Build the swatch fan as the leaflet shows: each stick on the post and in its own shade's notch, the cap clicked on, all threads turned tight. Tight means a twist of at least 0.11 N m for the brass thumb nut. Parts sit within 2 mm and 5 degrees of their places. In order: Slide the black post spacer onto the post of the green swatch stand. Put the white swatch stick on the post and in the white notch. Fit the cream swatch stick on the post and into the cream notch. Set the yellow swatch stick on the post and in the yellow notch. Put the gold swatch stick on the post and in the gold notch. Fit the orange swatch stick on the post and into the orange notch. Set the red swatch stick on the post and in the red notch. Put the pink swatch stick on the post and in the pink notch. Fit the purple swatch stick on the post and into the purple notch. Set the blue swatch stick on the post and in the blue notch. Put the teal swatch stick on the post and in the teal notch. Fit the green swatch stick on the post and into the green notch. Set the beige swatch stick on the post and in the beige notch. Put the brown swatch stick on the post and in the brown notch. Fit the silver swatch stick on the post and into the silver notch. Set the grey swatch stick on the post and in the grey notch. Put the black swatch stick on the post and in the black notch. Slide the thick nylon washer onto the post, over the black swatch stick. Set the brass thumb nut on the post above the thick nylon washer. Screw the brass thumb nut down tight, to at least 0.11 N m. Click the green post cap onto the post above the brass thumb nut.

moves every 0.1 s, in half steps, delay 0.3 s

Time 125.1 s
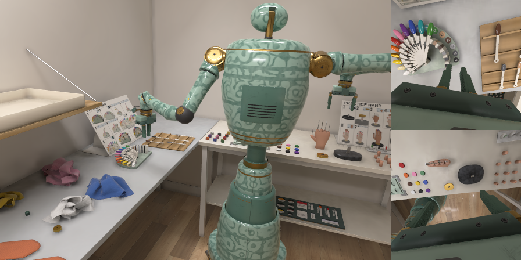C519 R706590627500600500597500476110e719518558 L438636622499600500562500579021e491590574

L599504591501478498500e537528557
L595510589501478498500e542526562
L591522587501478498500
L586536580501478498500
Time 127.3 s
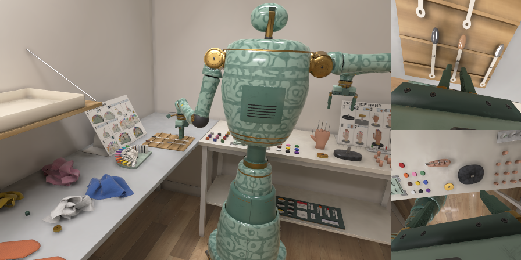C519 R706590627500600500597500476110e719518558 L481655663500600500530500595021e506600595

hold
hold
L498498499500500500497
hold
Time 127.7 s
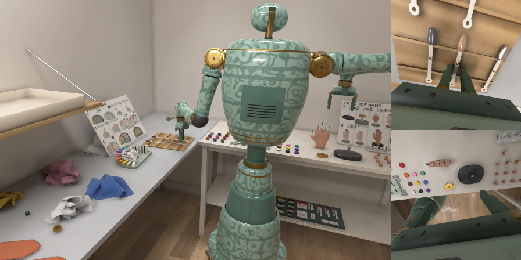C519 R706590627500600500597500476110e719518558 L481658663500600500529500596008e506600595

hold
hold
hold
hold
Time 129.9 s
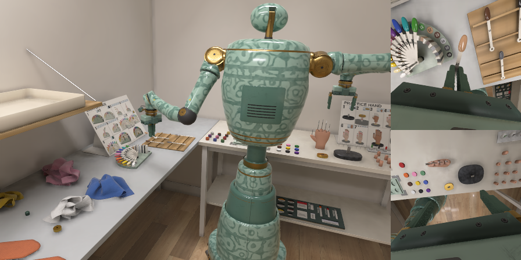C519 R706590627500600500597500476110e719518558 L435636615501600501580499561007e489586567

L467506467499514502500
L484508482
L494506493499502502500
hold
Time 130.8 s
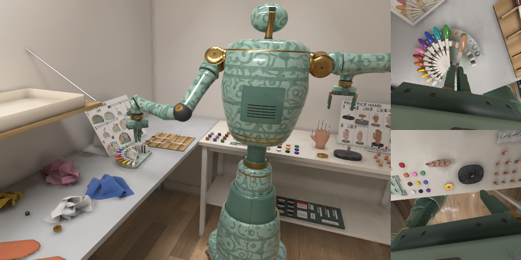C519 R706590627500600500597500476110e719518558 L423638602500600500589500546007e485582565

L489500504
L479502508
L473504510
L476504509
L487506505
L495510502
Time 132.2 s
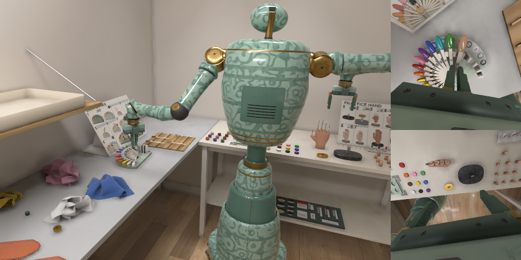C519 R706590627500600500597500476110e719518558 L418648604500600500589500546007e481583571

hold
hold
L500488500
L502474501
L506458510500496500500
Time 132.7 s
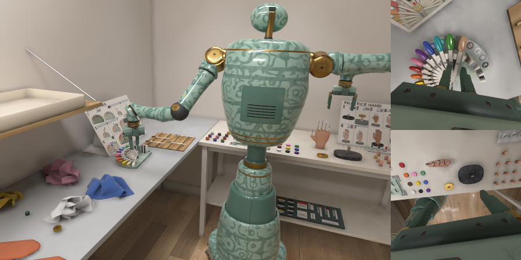C519 R706590627500600500597500476110e719518558 L418649604500600500588500547021e481583571

L513448524500490500500e503502499
L525450550500476500500e505510513
L539462576501462498500e507516528
L549480598501454498500e507522541
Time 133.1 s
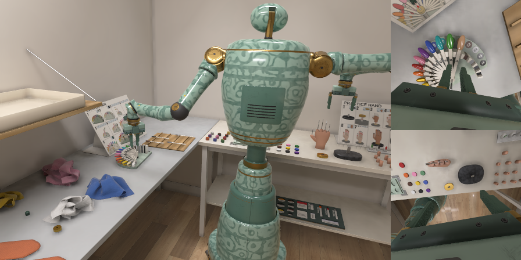C519 R706590627500600500597500476110e719518558 L419643605500600500587500548021e481583570

L553494607501450498500e510526553
L555504608501448498500e512528563
L553512607503448499500e516526569
L551526604503450499500e521526572
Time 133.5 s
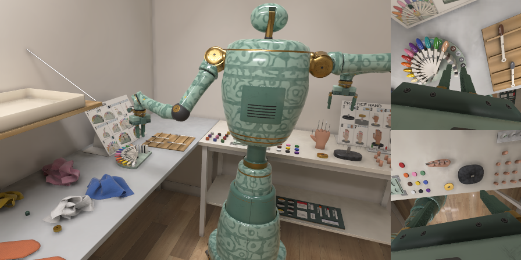C519 R706590627500600500597500476110e719518558 L429636625500600500568500574021e483587578

L547538593501454498500
L536552570500466500500
L520558543500480500500
L509550518502490501500
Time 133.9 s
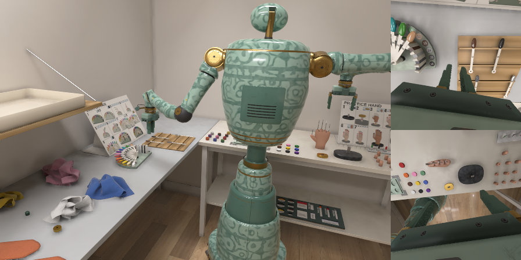C519 R706590627500600500597500476110e719518558 L438640644500600500541500591021e487592593

L503532504
L499516497
hold
hold
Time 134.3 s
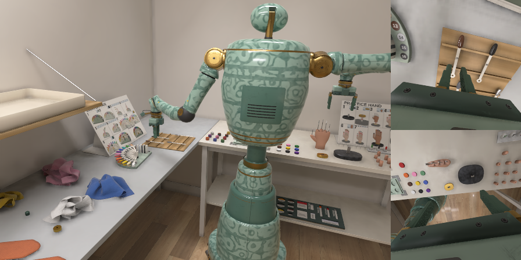C519 R706590627500600500597500476110e719518558 L442651652500600500528500596021e489594597

L500500500
hold
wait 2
L500512500
L500524500500502500500
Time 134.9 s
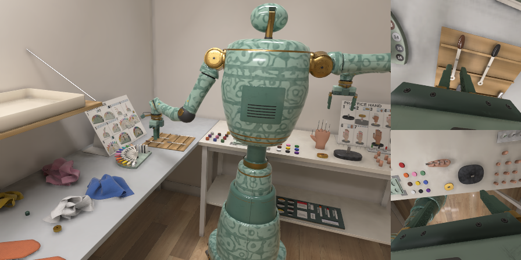C519 R706590627500600500597500476110e719518558 L442652652500600500529500596021e489594597

L500528500
L498526499
L499516497
L501506498500500500486
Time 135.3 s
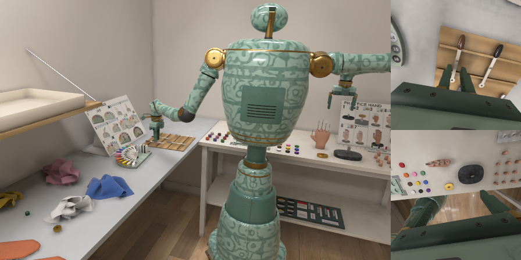C519 R706590627500600500597500476110e719518558 L442656652500600500529500596021e489594597

L500500500
hold
L499500502500500500497
hold
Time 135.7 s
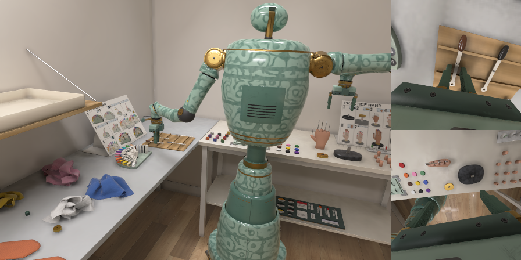C519 R706590627500600500597500476110e719518558 L442658652500600500529500596007e489594597

hold
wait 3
L498488499
L499474497
L500450496500504500500
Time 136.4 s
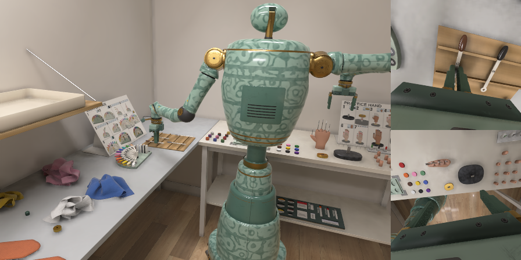C519 R706590627500600500597500476110e719518558 L442658652500600500529500596007e489594598

L497430488500508500500
L490420469500518500500
L484422446498532499500
L472440418498548499500
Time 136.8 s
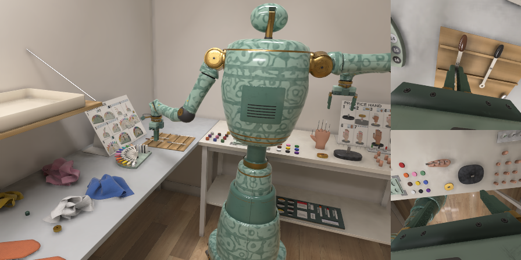C519 R706590627500600500597500476110e719518558 L442651651500600500531500595007e489593596

L464464399498560499500
L461484386498568499500
L462496385498570499500e500474420
L463500387499566502500e506476432
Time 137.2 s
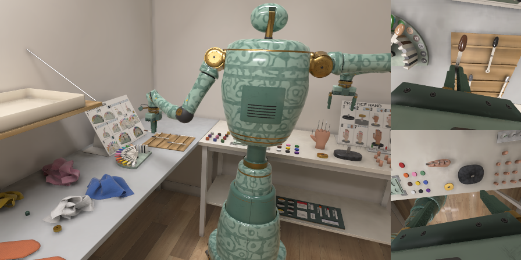C519 R706590627500600500597500476110e719518558 L437637638500600500555500584007e485590583

L463502392499564502500e507476439
L469504410497554501500
L477506432498542499500
L486506460500524500500
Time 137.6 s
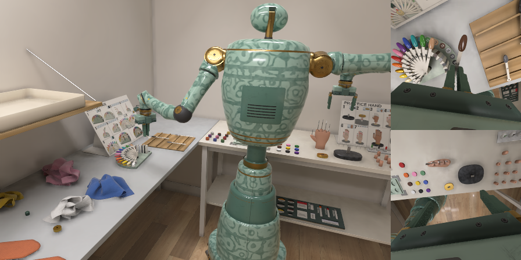C519 R706590627500600500597500476110e719518558 L429636615500600501587500549007e486584568

L492508479499512502500
hold
hold
hold
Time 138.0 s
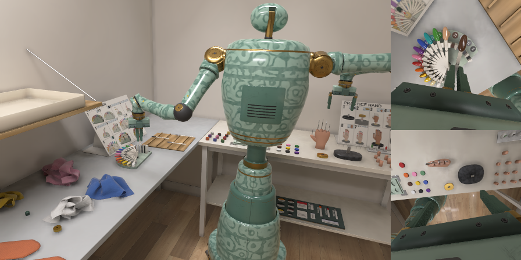C519 R706590627500600500597500476110e719518558 L425638602500600500597500524007e486582563

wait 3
L500500500
hold
hold
L491502505
L481502511
L476504513
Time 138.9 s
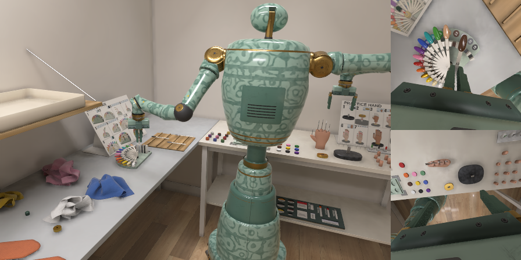C519 R706590627500600500597500476110e719518558 L425638601500600500597500524007e486582563

L476504513
L488506507
L496510503
L500514500
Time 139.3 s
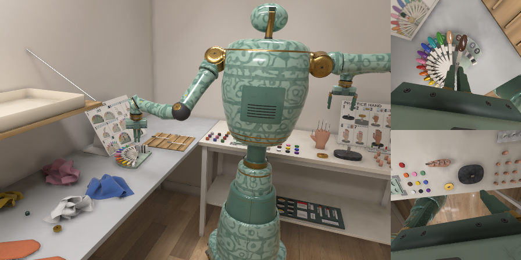C519 R706590627500600500597500476110e719518558 L421639604500600500597500524007e482581566

L498516499
L498526499
L500534500
L500532500
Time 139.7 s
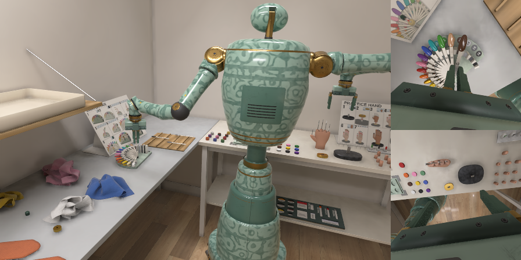C519 R706590627500600500597500476110e719518558 L420642604500600500597500524007e482582568

L500526500500500500514
hold
hold
hold
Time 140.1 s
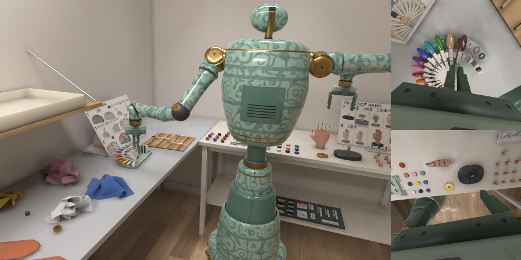C519 R706590627500600500597500476110e719518558 L420648604500600500597500523015e483583570

hold
hold
L500486500e502502501
L502472501
L510456511500496500500
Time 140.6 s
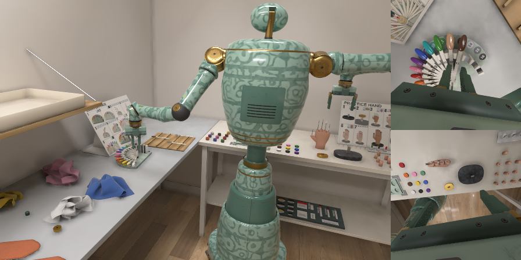C519 R706590627500600500597500476110e719518558 L420649604500600500597500523021e483583570

L525446527500490500500
L548452554501480498500
L567468578501470498500e518520517
L579484595501464498500e523530531
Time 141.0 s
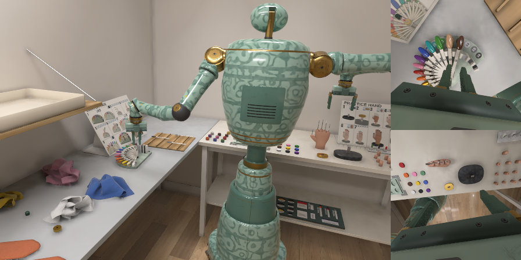C519 R706590627500600500597500476110e719518558 L424639608499600500596501528021e483583568

L585496600501462498500e523532540
L588502604501460498500e522530548
L588500604501460498500e524530556
L585500600501462498500e526530563
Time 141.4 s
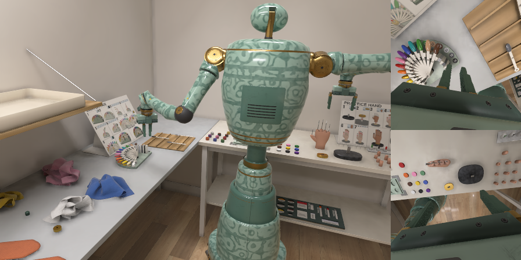C519 R706590627500600500597500476110e719518558 L438636625500600500587500549021e488588573

L586500603501462498500e529530569
L585502602501460498500e533528575
L585502602501460498500e539524581
L584504599501462498500e547520584
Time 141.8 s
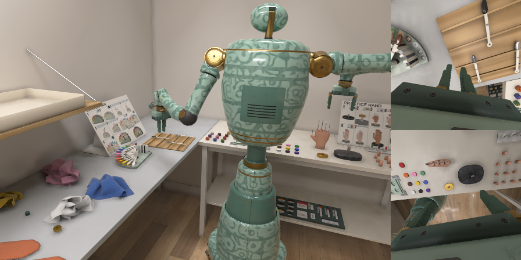C519 R706590627500600500597500476110e719518558 L456636646500600500571501571021e493594586

L584508599503462499500
L583522597503462499500
L576536591501464498500
L558552569500474500500
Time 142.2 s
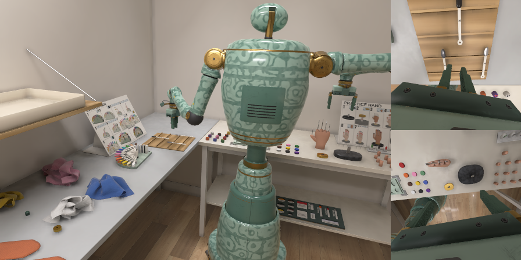C519 R706590627500600500597500476110e719518558 L474637668500600500548500588021e502599603

L538562547502482501500
L518556522
L504538506
L499520497501500498500
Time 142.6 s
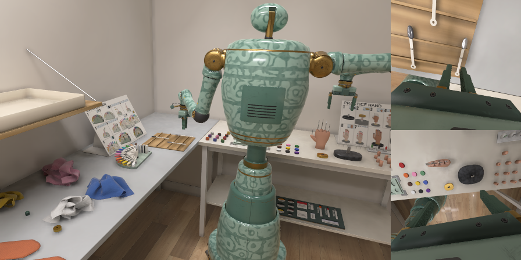C519 R706590628500600500597500476110e719518558 L487647683499600499530501595021e508599614

hold
hold
hold
hold
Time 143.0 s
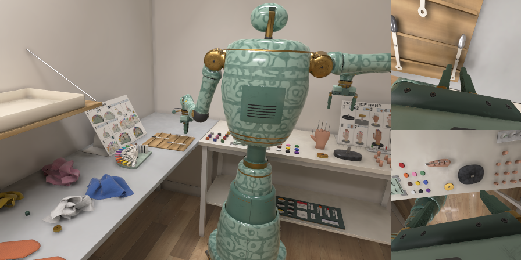C519 R706590627500600500597500476110e719518558 L488652684500600500529500596021e507599614

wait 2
L498512499
L497524501500502500500
L497528501
L500526500
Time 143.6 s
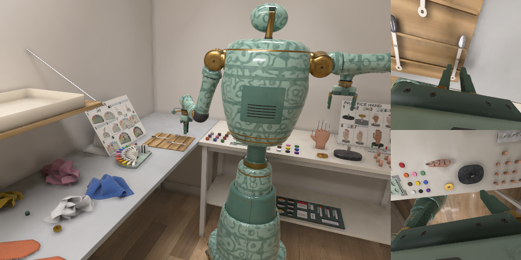C519 R706590627500600500597500476110e719518558 L487654684500600500529500596021e507599614

L501518498
L498506499502500501486
hold
hold
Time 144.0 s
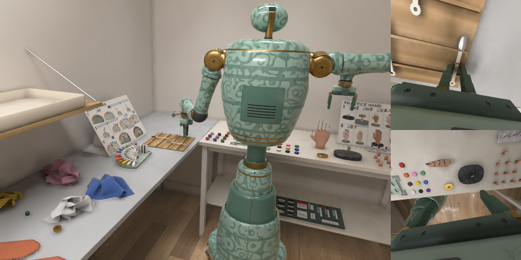C519 R706590627500600500597500476110e719518558 L487659684500600500530500596021e506598614

L500500500500500500497
hold
hold
hold
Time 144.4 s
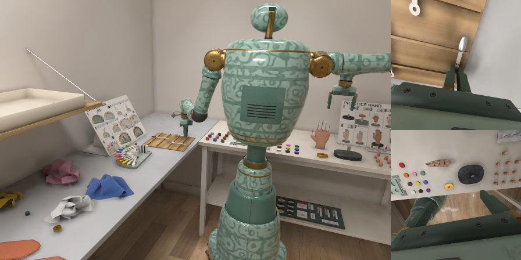C519 R706590627500600500597500476110e719518558 L487658684500600500530500596007e506598614

hold
L500486500
L498470499e498500499
L496444494500502500500
L490422484498508499500
L475416464498516499500
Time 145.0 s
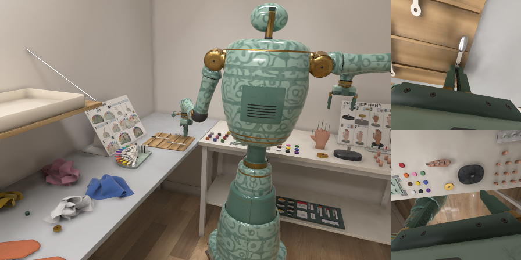C519 R706590627500600500597500476110e719518558 L487654684500600500530500595007e506598613

L458426443500526500500
L442448417499536502500
L428472400497544501500
L423490393497548501500
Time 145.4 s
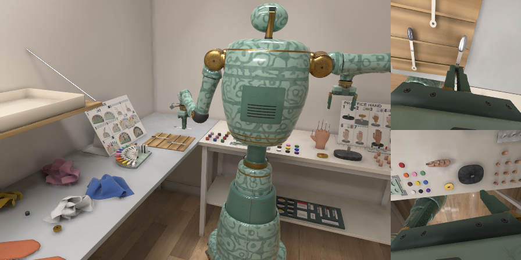C519 R706590628500600500597500476110e719518558 L482640677500600501540499592007e506599610

L421496392497548501500
L423498391498548499500
L423500393500548500500
L423500393499548502500
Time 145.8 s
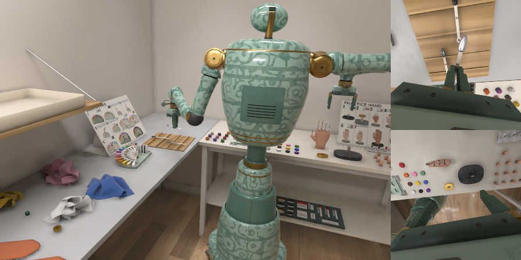C519 R706590627500600500597500476110e719518558 L466636655500600500567500574007e497597592

L423498393497548501500e480468426
L423498393497548501500e486468436
L421500392499548502500e489468444
L423502395499548502500e488468450
